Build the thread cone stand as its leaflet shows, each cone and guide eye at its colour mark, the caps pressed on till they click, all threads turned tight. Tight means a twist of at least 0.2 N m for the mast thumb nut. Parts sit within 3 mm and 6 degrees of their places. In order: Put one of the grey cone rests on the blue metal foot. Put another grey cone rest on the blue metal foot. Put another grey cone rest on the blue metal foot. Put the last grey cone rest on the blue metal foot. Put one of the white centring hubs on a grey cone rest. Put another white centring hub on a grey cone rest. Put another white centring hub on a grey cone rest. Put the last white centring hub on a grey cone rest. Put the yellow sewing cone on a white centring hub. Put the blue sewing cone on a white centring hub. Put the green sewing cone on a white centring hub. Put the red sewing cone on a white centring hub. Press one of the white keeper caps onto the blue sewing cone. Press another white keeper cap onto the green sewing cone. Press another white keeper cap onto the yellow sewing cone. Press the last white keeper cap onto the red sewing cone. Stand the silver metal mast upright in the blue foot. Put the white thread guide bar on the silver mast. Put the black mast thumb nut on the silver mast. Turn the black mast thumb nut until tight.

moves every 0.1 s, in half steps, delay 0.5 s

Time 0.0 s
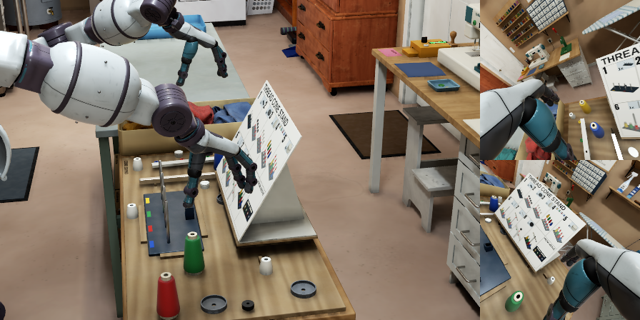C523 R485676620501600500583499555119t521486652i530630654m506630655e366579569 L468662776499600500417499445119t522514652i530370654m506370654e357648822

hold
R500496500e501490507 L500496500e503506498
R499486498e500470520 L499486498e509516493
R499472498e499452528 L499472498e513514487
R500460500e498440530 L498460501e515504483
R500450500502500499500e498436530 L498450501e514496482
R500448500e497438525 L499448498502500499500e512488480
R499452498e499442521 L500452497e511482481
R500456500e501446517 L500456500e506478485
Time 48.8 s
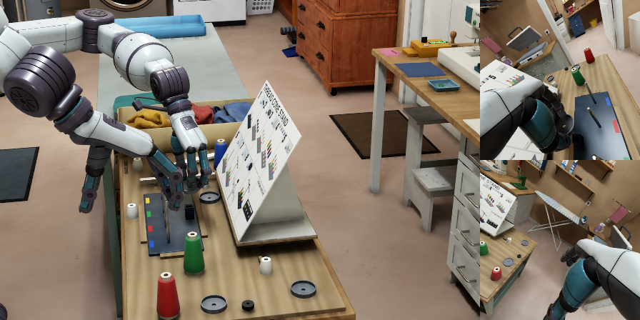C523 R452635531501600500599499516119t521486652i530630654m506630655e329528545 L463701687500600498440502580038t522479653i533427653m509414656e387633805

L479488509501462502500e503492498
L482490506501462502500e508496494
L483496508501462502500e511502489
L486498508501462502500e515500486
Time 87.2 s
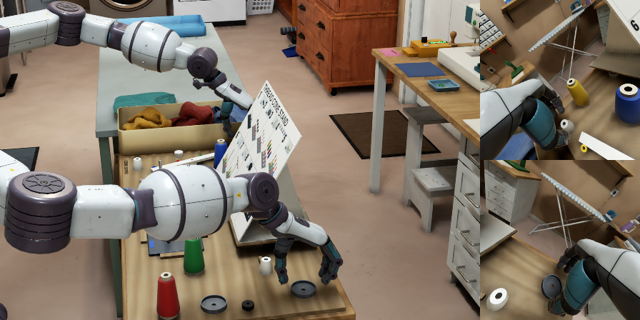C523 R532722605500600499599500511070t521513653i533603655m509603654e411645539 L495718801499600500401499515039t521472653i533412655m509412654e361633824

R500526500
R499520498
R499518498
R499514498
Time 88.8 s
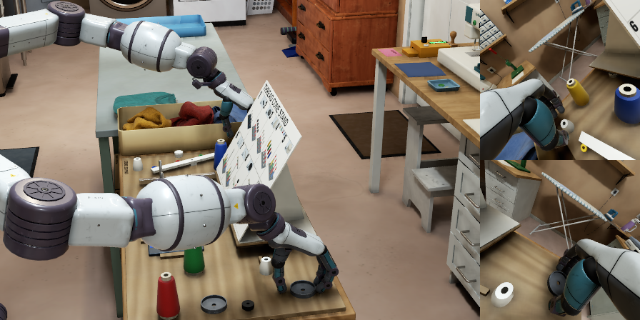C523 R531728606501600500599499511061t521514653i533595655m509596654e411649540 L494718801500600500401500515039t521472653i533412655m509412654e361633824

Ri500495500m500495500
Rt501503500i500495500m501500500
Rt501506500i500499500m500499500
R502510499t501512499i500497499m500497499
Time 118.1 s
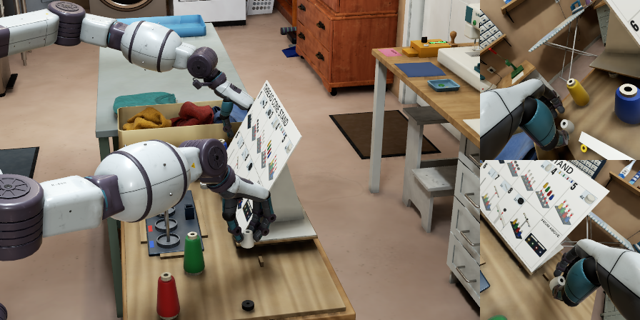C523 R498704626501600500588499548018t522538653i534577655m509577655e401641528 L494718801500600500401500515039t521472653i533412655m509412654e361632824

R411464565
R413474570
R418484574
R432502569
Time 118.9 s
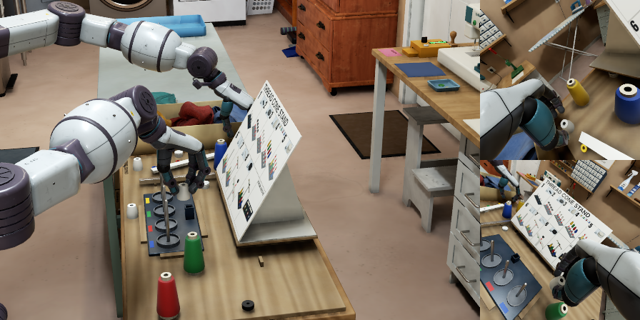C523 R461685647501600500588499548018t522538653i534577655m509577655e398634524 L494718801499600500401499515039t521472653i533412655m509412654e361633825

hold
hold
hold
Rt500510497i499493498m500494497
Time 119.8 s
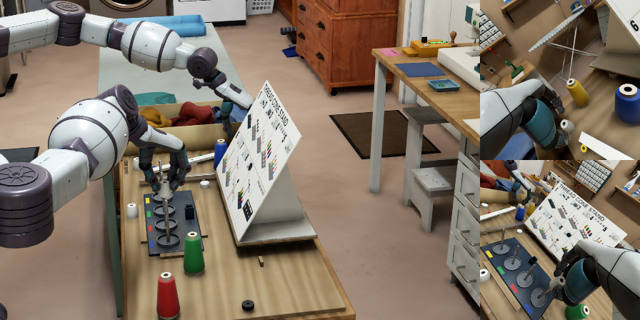C523 R451689658500600500588500548018t522538653i534577655m509577655e405637531 L494718801499600500401499515039t521472653i533412655m509412654e361632824

R500512500
R500516500
R500516500
R500518500
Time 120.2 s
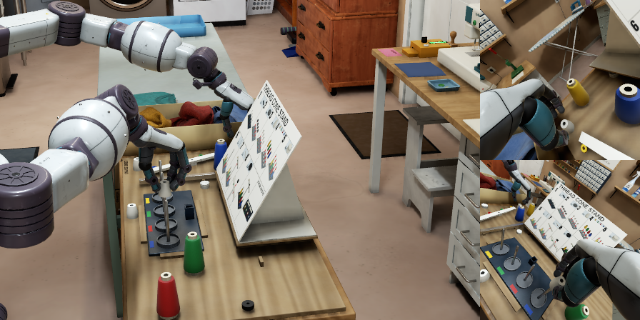C523 R451689658501600501588499548018t521537653i534576655m509576654e405637531 L495718801499600500401499515039t521472653i533412655m509412654e361632824

R500516500
R500510500
hold
hold
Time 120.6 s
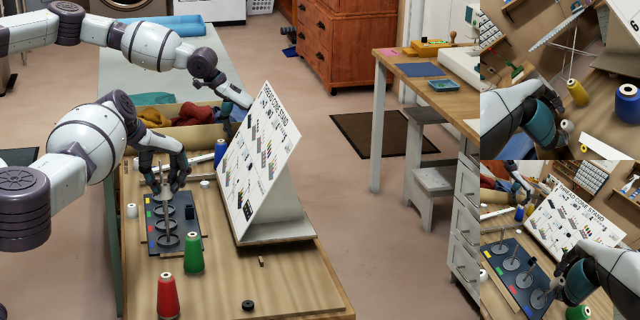C523 R451692658503600502588497548018t521537653i534576655m509576654e404639530 L494718801499600500401499515039t521472653i533412655m509412654e361632824

R500516500
R498534501502498499500
R497556500
R499572498e494526499
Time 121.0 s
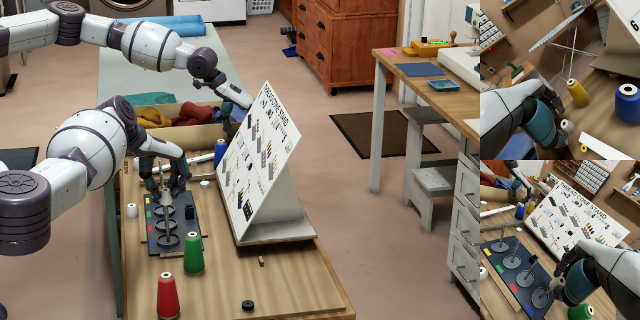C523 R451695658503600501588497548018t521537653i534576655m509576654e404640530 L495718801499600500401499515039t521472653i533412655m509412654e361632824

R500578500
R500574500
R500562500
R500548500
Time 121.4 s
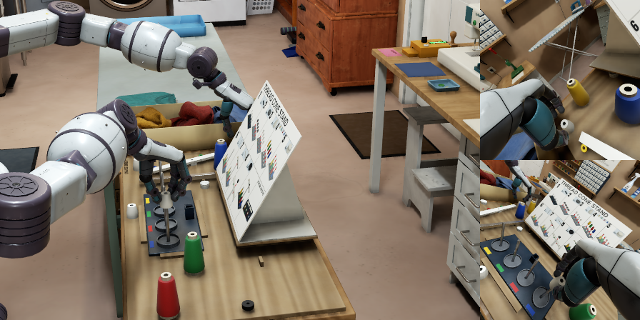C523 R451698658503600502587497548018t521537653i534575655m509576654e403642530 L494718801499600500401499515039t521472653i533412655m509412654e361632824

R500532500
R500522500
R500510500
Rt502508498i499496498m500496498
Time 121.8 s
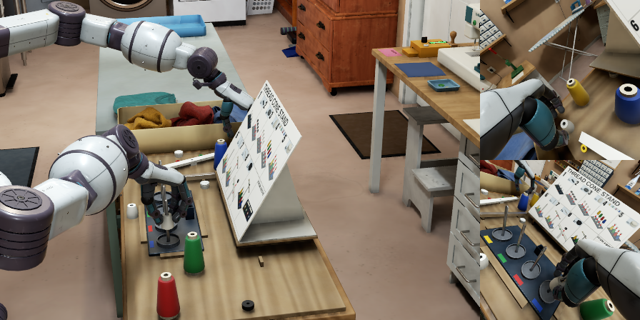C523 R451714658503600502587497549018t521537653i534575655m509576654e402649531 L495718801499600500401499515039t521472653i533412655m509412654e361633824

Rt501503500i500499500m500498500
Rt500499500i500501500m500501500
hold
Rt500499500i500501500m500501500
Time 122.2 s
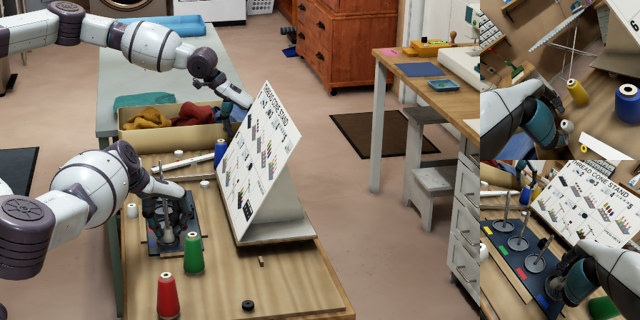C523 R451721658503600502587496549018t521537653i534575655m509576654e402653531 L495718801499600500401499515039t521472653i533412655m509412654e361633824

Ri500501500m500501500
Rt500497500i500503500m500504500
Rt500494500i500508500m500507500
Rt500495500
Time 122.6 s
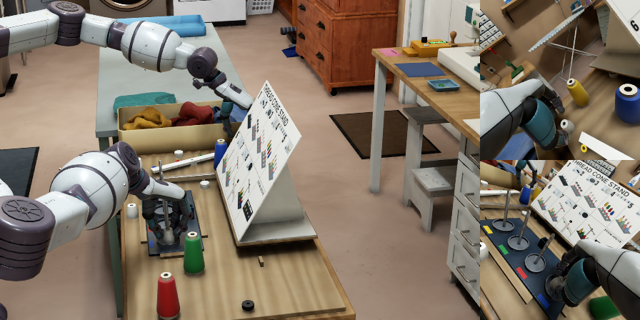C523 R451722658503600502587496549020t521536653i534577655m509577655e402653531 L495718801499600500401499515039t521472653i533412655m509412654e361633824

Rm500504500
Rt501500500
hold
hold
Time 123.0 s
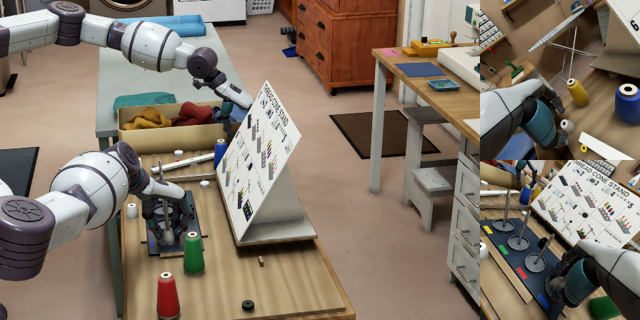C523 R451722658503600502587496549023t521535653i534578655m509579654e402653531 L495718801499600500401499515039t521472653i533412655m509412654e361633824

hold
R500474500e506482501
R500446500e507468499
R500418500e506460498
R500406500e506458498
R498400501e508456501
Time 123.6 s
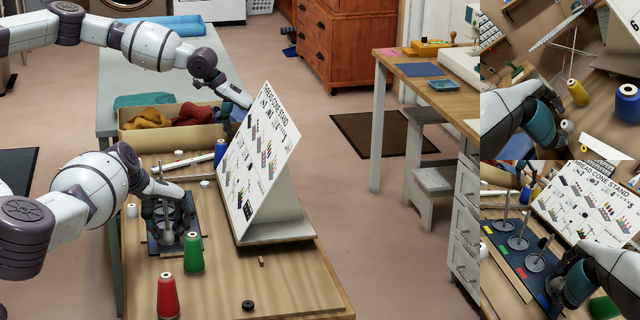C523 R451722658503600502587496549034t521530653i534585655m509585654e402653531 L495718801499600500401499515039t521472653i533412655m509412654e361633824

R500406503e510458503
R491428515498504501500e519470511
R479452529498510501500e532484531
R462474552498514501500e550498555
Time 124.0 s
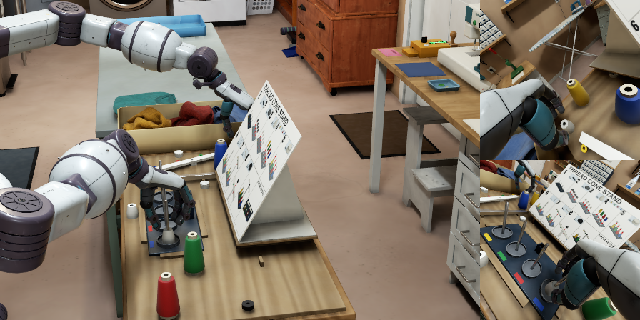C523 R451712658503600502587496549034t521531653i534585655m509585654e402648530 L495718801499600500401499515039t521472653i533412655m509412654e361632824

R448486573498516501500e566508578
R441502584498518501500e575518599
R440512585498518501500e572522609
R442524581497518502500e565530616
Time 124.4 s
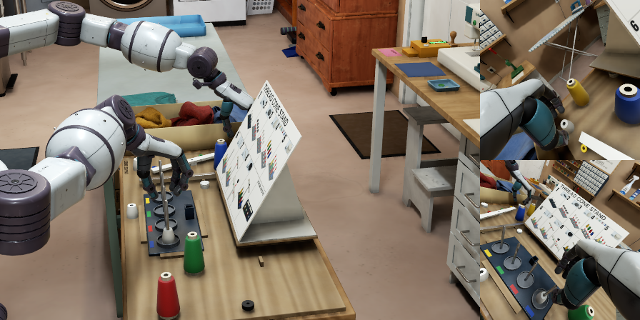C523 R451693659503600502588496548034t521531653i534585655m509585654e404639531 L494718801499600500401499515039t521472653i533412655m509412654e361632824

R443536577497518502500e557536618
R447552572498518501500e546548614
R454564564498518501500e531556605
R465574550498518501500e518558582
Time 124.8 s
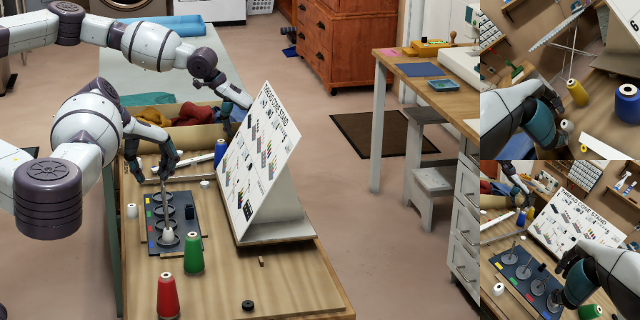C523 R441689672503600502593497537034t521531653i534585655m509585654e417641545 L495718801499600500401499515039t521472653i533412655m509412654e361633824

R476578534498516501500e505556562
R485574517498512501500e497550535
R495554506500508500500e494534515
R498530501
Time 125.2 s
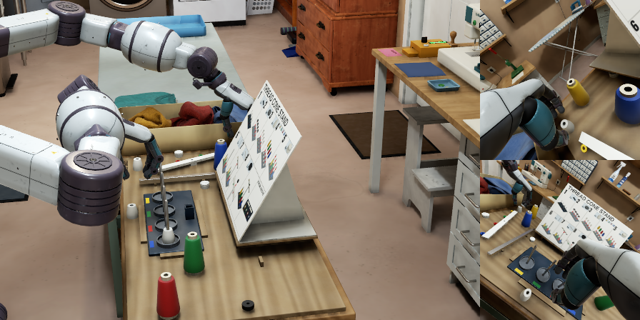C523 R429696689501600501597499524034t521531653i534585655m509585654e429649569 L494718801499600500401499515039t521472653i533412655m509412654e361632824

hold
hold
hold
R496510501
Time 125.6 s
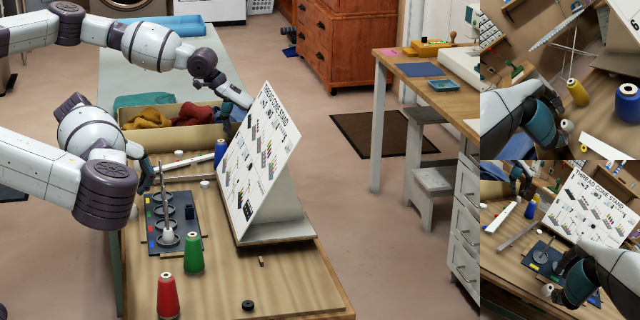C523 R423712697500600499599500513034t521531653i534585655m509585654e430660583 L495718801499600500401499515039t521472653i533412655m509412654e361633824

R492522503
R492534503
R497538502
R498532501e496512498
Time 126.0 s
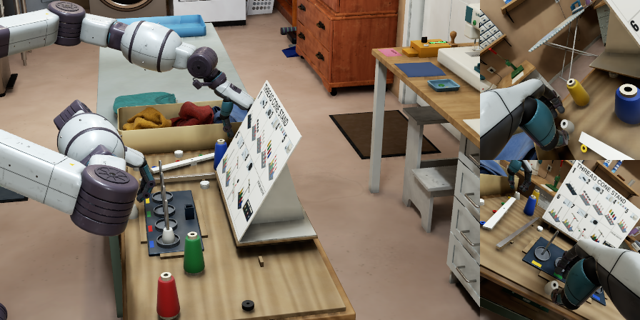C523 R423716697500600500599500511034t521531653i534585655m509585654e430663584 L494718801499600500401499515039t521472653i533412655m509412654e361632824

R500522500501500502500
hold
hold
R500500500
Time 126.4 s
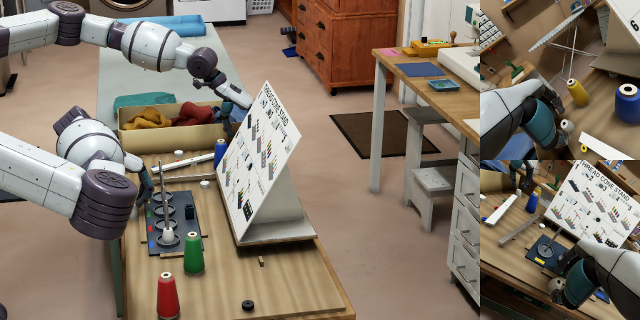C523 R422721697500600500599500511034t521531653i534585655m509585654e429665584 L495718801499600500401499515039t521472653i533412655m509412654e361632824

Rt500504500i500496500m500497500
Rt500505500i500494500m500495500
Rt500505500i500494500
Rt500504500i500494500m500495500
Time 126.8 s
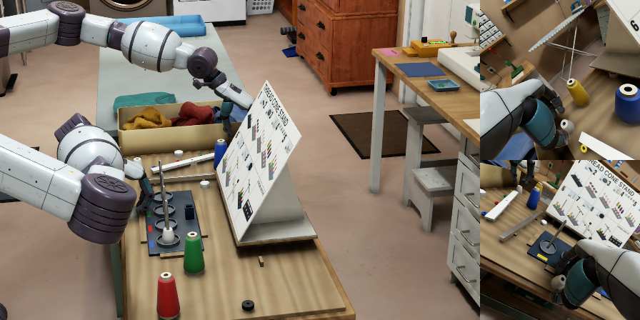C523 R422725697500600500599500511034t521531653i534585655m509585654e428667584 L495718801499600500401499515039t521472653i533412655m509412654e361633824

Rt500503500i500494500m500495500
Rt500504500i500494500m500495500
Rt499500500i500498500m500499500
Rt500505499i499498499m500499499
Rt501510497i499496498m500497498
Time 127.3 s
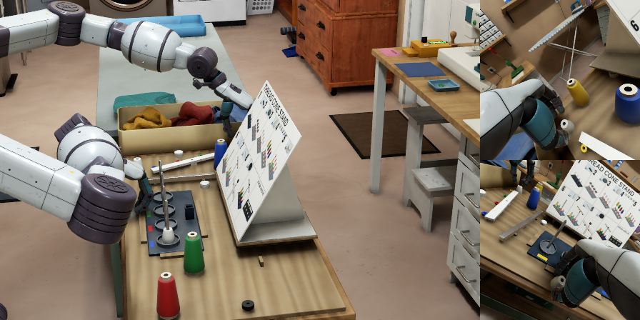C523 R422725697500600500599500511025t522535653i534580655m509581655e428668584 L495718801499600500401499515039t521472653i533412655m509412654e361633824

Rt502513497i499495498m500495498
Rt501511497m500495498
Rt501511497i499493498m500494498
hold
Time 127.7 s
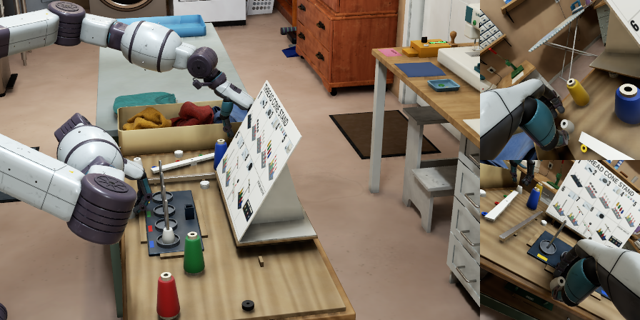C523 R422725697500600500599500511020t521536654i534576655m509577655e428667584 L494718801499600500401499515039t521472653i533412655m509412654e361633824

hold
R500476500
R502448499500502500500e511474504
R509422495500504500500e515460503
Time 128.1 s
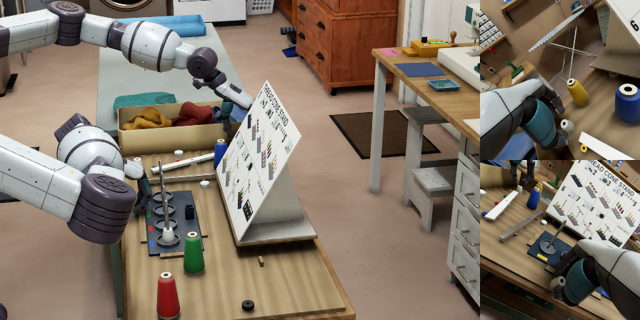C523 R422725697500600500599500511019t521538653i534576655m509578655e428667584 L494718801499600500401499515039t521472653i533412655m509412654e361633824

R514412489500506500500e514454499
R525408480500506500500e510450487
R537412473500506500500e506446475
R547420466498508501500
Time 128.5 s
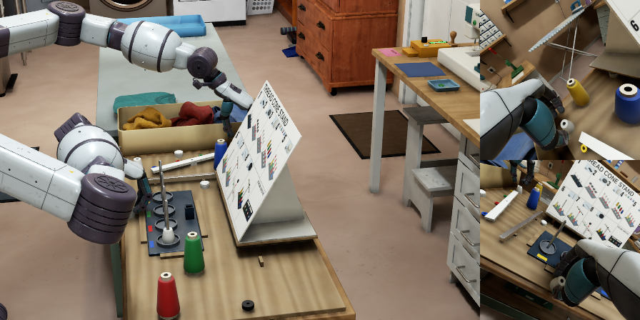C523 R422724697500600500599500511018t521538653i534575655m509578655e428667584 L495718801499600500401499515039t521472653i533412655m509412654e361633824

R556430458498508501500
R566444451499506498500
R571458447499506498500e485464438
R566476451500506500500e481472444
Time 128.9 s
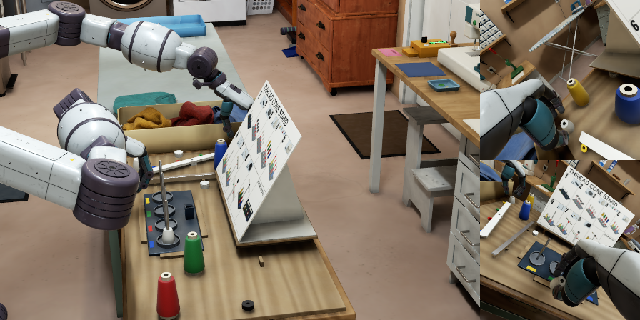C523 R425706695500600501600500507018t521538653i534575655m509578655e431658582 L494718801499600500401499515039t521472653i533412655m509412654e361633824

R555490460500506500500
R533506474
R514516489t503511497m499493497
R504512499
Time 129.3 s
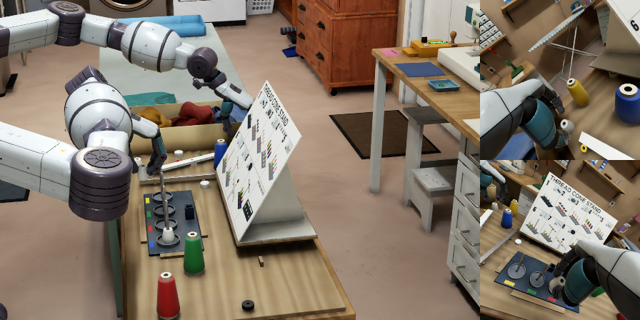C523 R436691687500600500600500502018t521538653i534575655m509578655e430648573 L495718801499600500401499515039t521472653i533412655m509412654e361633824

hold
R500500500
hold
hold
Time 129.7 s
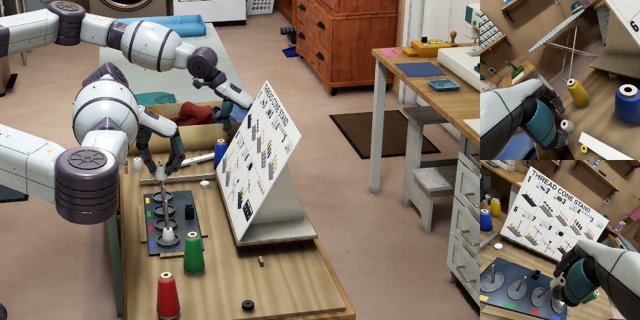C523 R448688678500600500600500499018t521538653i534575655m509578655e427645563 L495718801499600500401500515039t521472653i533412655m509412654e361632824

hold
hold
R500500500503500498500
R499502498505500496500t500511497
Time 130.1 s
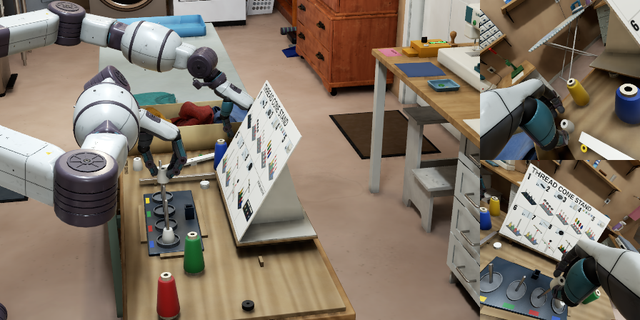C523 R448690678500600500600500499018t523538653i534575655m508577655e426646563 L494718801499600500401499515039t521472653i533412655m509412654e361632824

R499508498
R500512500
R500516500
R500516500
R500516500
R500516500
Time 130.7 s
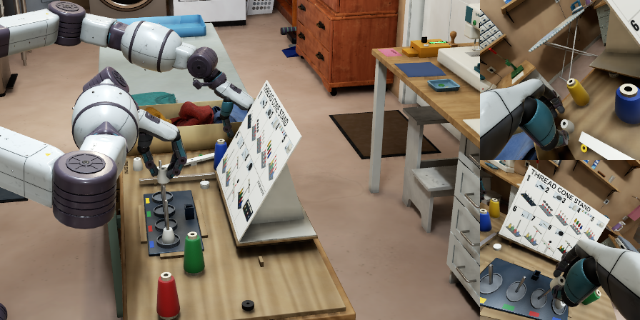C523 R448690678501600501600499499018t523538653i534575655m508577655e426646562 L495718801499600500401499515039t521472653i533412655m509412654e361632824

hold
hold
R500500500
hold
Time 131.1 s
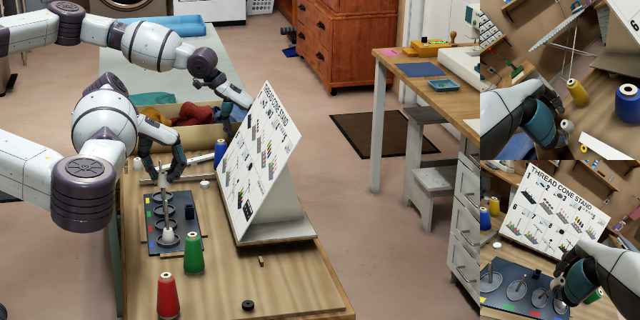C523 R448693678502600502600498499018t522538653i534575655m508578655e425648561 L495718801499600500401499515039t521472653i533412655m509412654e361632824

R500502500
R500516500e500502500
R498534501e498510501
R500554500e494524502
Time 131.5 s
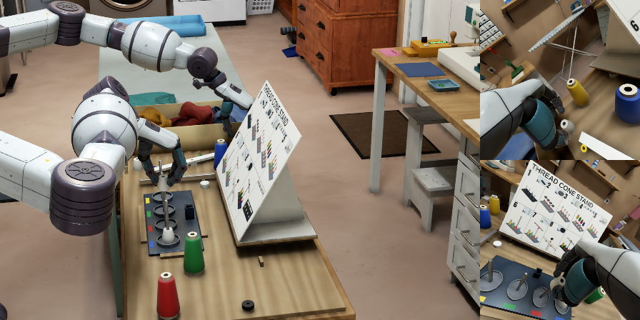C523 R448695678502600502600498499018t522538653i534575655m508578655e425649561 L495718801499600500401499515039t521472653i533412655m509412654e361632824

R500570500e490534500
R499578498e488538501
R500574500e489536499
R500562500e490530500
R500548500e491524502
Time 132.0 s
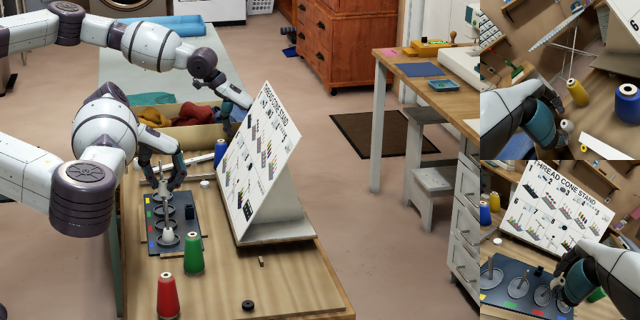C523 R448700678502600502600498499018t522538653i534575655m508578655e425650561 L494718801499600500401499515039t521472653i533412655m509412654e361633824

R500532500e494516502
R500520500
R499510498
R499504498t501508498i499496499m500495498
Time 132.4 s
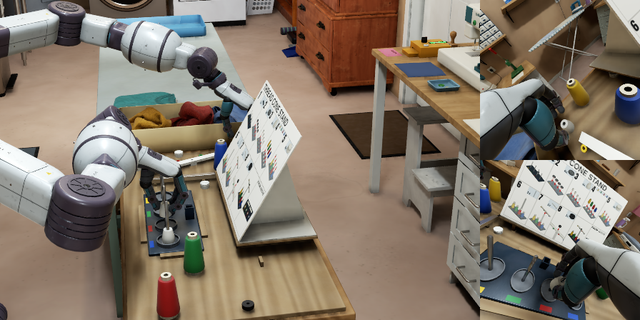C523 R448715678501600501600499499018t522538653i534575655m508578655e423658561 L495718801499600500401499515039t521472653i533412655m509412654e361633824

Rt500503499i500499499m500498499
Rt500499500i500501500m500501500
hold
Rt500499500i500501500m500501500
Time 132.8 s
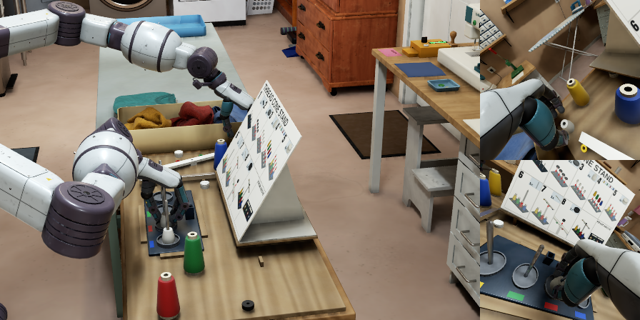C523 R448722678502600502600498499018t522538653i534575655m508578655e421661561 L495718801499600500401499515039t521472653i533412655m509412654e361633824

Rt500499500i500501500m500501500
Rt500497500i500503500m500504500
Rt500493500i499509500m500507500
Rt500494500i499508500
